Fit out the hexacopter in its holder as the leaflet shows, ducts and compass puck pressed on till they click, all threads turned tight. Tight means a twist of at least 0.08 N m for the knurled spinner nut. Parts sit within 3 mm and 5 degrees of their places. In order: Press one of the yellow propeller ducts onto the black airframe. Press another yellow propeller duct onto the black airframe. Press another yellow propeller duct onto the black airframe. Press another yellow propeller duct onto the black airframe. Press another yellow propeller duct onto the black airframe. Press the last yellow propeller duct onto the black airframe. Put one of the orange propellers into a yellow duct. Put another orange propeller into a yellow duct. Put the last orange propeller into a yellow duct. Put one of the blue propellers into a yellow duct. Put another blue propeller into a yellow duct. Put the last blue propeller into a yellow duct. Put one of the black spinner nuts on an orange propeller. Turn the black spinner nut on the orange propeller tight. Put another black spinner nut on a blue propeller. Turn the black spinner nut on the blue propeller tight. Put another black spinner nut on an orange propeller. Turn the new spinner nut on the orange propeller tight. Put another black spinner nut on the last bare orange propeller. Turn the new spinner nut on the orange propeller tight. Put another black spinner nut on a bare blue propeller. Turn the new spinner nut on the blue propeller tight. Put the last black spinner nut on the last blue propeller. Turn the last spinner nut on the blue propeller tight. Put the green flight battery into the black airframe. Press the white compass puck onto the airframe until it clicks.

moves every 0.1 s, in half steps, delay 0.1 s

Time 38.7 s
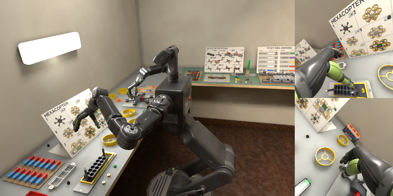C523 R459658639499600500400499506017t515530625i521560626m504565626r488567622l472567609e536618694 L408640504500600501600500499096t515512623i521394624m504394625r487393622l472396602e472620443

R482502474500532500500t500465496i500538495m500536497r500537497l499530491
R482504474500534500500t500475495i500526495r500525497l501518492
R482506474500534500500r500515496l502509495
R484510477500534500500
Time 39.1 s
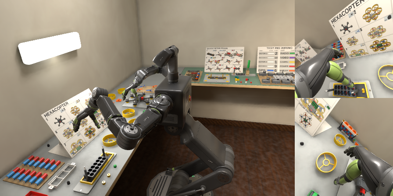C523 R455659633499600500404499528096t515488622i521607623m504607624r488607620l471601604e521616690 L408641504500600501600500499096t515512623i521394624m504394625r487393622l472396602e472620443

R484512479500532500500l500505497
R486516479500534500500l500504497e439492466
R487520481500534500500l500504497
R490524486500532500500
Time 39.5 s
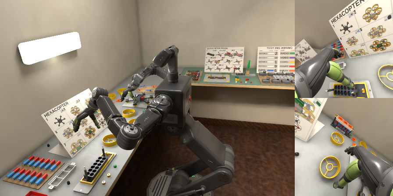C523 R451662627500600500414499552096t515483620i521610622m504611623r487612619l472606601e507615683 L408641504500600501600500499096t515512623i521394624m504394625r487393622l472396602e472620443

R494528491498530500500l499504497e461500470
R499532496498520500500e477492481
R502530498e491500494
R502518500
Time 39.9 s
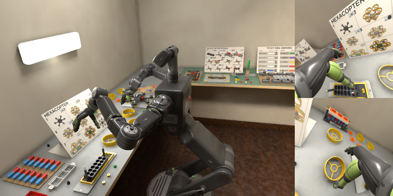C523 R449670625500600500427500569096t515483620i521610622m504611623r487612619l473607601e498615677 L408641504500600501600500499096t515512623i521394624m504394625r487393622l472396602e472620443

hold
hold
R504500501
R504512499
R507524497
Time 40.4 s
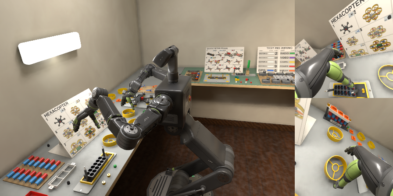C523 R449671624500600500427500569096t515483620i521610622m504611623r487612619l473607600e498616677 L408641504500600501600500499096t515512623i521394624m504394625r487393622l472396602e472620443

R505536497
R502542500
R502538502
R502526500
